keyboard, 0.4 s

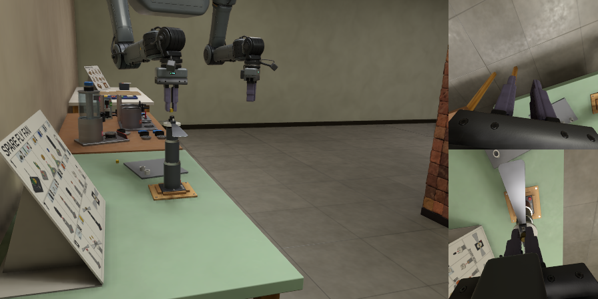R -164 162 1245, 0 100 0, 95 0 31, 11. L 116 164 1632, 0 100 1, -25 0 -97, 27. Base. Camera 438, 1 23 97, 100 -3 0

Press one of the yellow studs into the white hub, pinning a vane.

R> a1 f10 w2 x10
